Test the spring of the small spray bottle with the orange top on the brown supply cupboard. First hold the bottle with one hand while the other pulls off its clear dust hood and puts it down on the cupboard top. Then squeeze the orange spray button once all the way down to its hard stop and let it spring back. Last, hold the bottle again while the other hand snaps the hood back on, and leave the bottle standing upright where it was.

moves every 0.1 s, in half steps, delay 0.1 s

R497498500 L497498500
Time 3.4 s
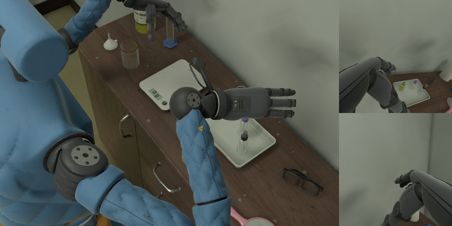C552 R556702417548568556588465467096t517487622i529606624m506607625r482607621e520721333 L497738514537564433418489444096t517513622i529394624m506393625r482393621e408765533

hold
Rr501490501
Rr504458495
Rr505437468
Rr504447448
Rr501475453
Rr500495475
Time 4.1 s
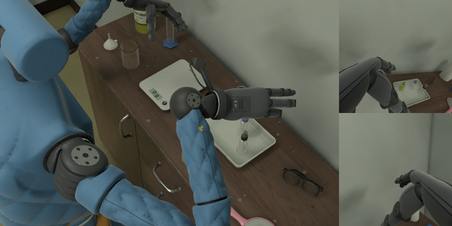C552 R556702417548568556588465467096t517487622i529606624m506607625r487545593e520721333 L497738514537564433418489444096t517513622i529394624m506393625r482393621e408765533

Rr500500492
Rr500500497
Lm500502500
Lm500519499r501511502
Lm500544486r504542495
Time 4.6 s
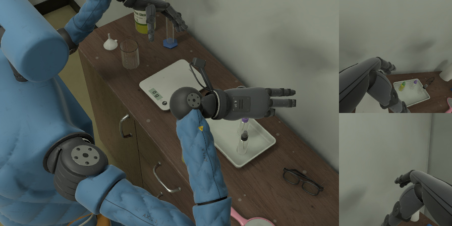C552 R556702417548568556588465467096t517487622i529606624m506607625r487540567e520721333 L497738514537564433418489444096t517513622i529394624m506394625r482393621e408765533

Li500501500m500556464r505563468
Lm500543457r504553450
Lm500520468r501526455
hold
Lm500502493r500501493
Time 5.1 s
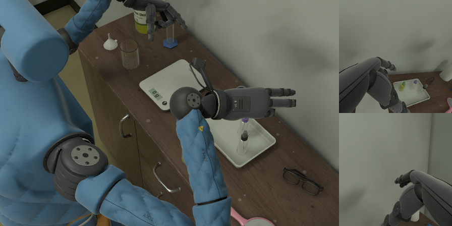C552 R556702417548568556588465467096t517487622i529606624m506607625r487540567e520721333 L497738514537564433418489444071t517513622i529395624m506456581r487460574e408765533

Rt500501500 Li500501501m500500495r500499495
R497504503500498500500t500506502i499494501m500494500 L499498496t500494502i499511502r500499496
R499516507500494503500t500511502i499489501m500488500 L500502492t500489502i498517502
R502538516500488506500t500514502i499489501m500488500 L504508484501498501500t500488501i499514500
R502562524503484508500t500511500m500489500 L507514476503496503500t500488500i499509499
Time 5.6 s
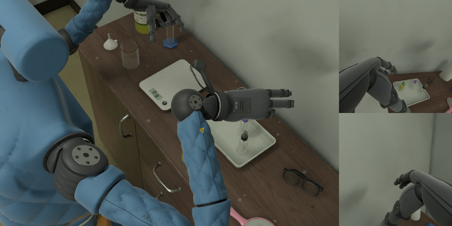C552 R556705419545568558589466470087t517495624i528597625m506599625r487540567e519722332 L497739512537565433418488444057t517505624i528408626m506456575r487460567e409765532

R499582527503480511500t500502499i500495500m500495500 L508520466503494503500t500490500i499509500
R496592527503476511500t500502499i500496500m500496500 L509524456501494504500t500488500i499512500
R491596524503476511500t500502500i500498500 L509528450501494504500t500487500i499512500
R485598521502476510500t500508501i500497501m500496500r500500498 L510530446503492506500t500489500i500505500
R476598519502478510500t500501500i500499500m500499500r500499500 L508532443503492506500t500501500i500501500
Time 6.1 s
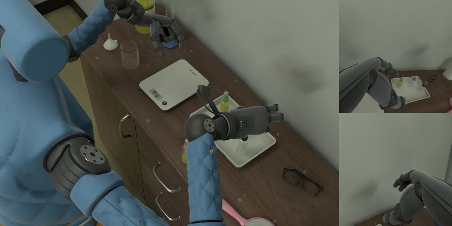C552 R555730427525571566597477488071t517503624i528591625m506591625r487540567e512725323 L501746501538567437422487439031t517488624i526424625m506456575r487460567e411768528

R471598513503478511500r500500501 L503532442503494506500t500495500i499508499m500500499r500500499
R462596511503478511500r500500501 L500532442503494506500t500501500i500502500m500501500r500501500
R456592508500478511500 L496530441504492504500t500497500r500501500
R449588504502478510500 L493528441503492503500t500496500i500501500r500500501e507510481
R442586502503480511500 L489528442501494504500t500497500i500498500e506500494
